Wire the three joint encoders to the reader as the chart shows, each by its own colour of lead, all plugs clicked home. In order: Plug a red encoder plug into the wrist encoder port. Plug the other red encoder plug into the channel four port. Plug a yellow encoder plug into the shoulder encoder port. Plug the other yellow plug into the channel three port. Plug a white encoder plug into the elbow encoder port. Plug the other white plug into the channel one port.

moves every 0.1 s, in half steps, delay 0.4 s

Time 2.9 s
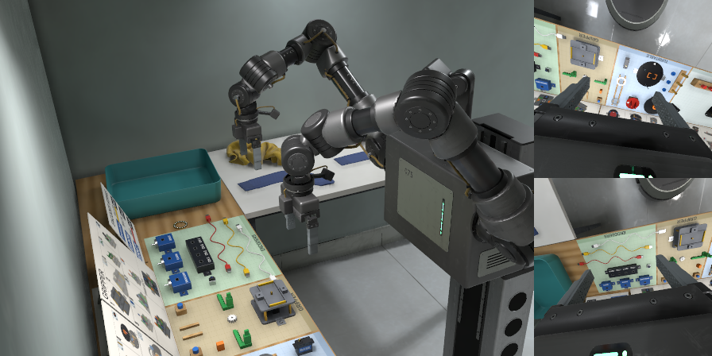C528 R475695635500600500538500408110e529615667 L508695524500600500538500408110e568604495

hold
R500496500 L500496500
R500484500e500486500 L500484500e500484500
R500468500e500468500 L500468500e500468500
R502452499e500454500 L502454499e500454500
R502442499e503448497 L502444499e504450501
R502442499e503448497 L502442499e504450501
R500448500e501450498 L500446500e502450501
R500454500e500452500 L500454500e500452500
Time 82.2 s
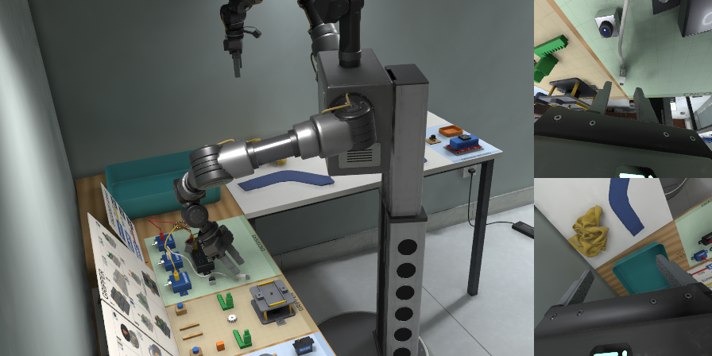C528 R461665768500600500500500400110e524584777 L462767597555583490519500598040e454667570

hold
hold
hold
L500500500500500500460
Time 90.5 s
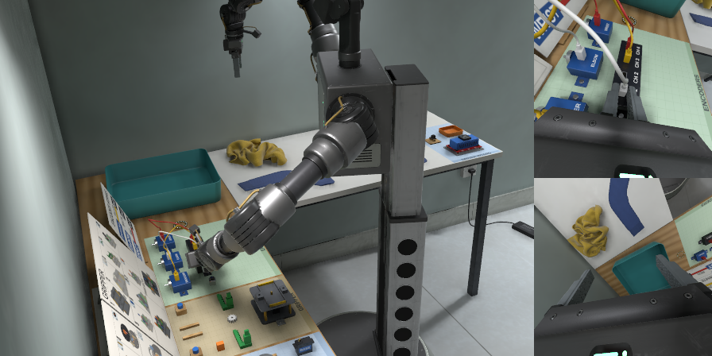C528 R461665768500600500500500400110e524584777 L430766614471558577594501534023e479683523

L507478481495500497500
L511464474488500495500
L513458473481500493500
L511456474474500489500e484426488
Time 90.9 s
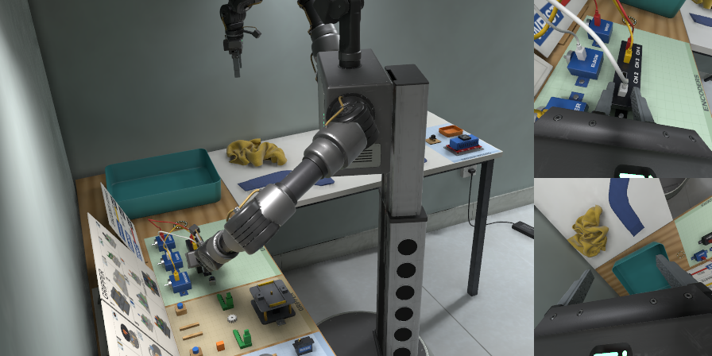C528 R461665768500600500500500400110e524584777 L430766614471558577594501534030e479683523

L509456474469500486500
R501500502 L511450467464500486510
L514446458465502488500
L521438444465502488500
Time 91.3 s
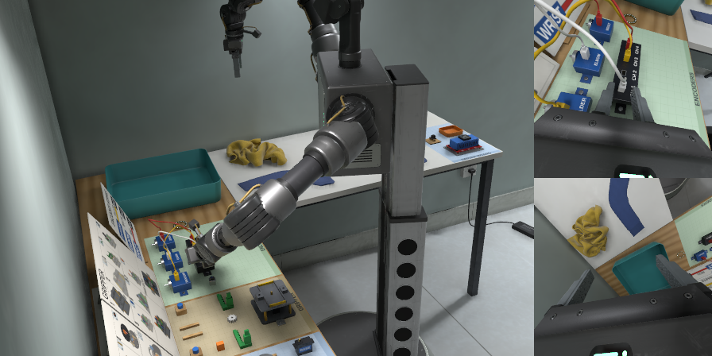C528 R461665768500600500500500400110e524584777 L431760609473563573594501535030e480676520

L527432429467500489500
L531426417471500488500
L534424410474500489500e531414472
L527438425478500490500
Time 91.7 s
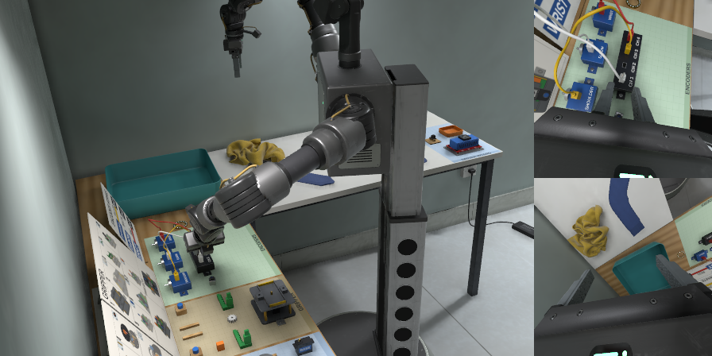C528 R461665768500600500500500400110e524584777 L433751604479579558594500534039e476661519

L516466457
hold
hold
L498500501
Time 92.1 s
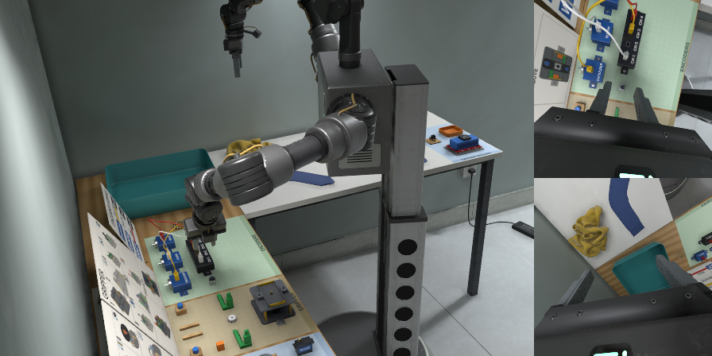C528 R461665768500600500500500400110e524584777 L439738589484590542594501534040e480646514

hold
hold
hold
hold
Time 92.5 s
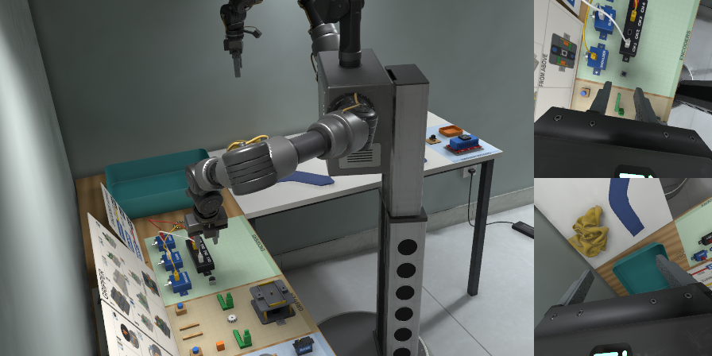C528 R461665768500600500500500400110e524584777 L441733584487592537594500534040e482641513

hold
hold
hold
hold
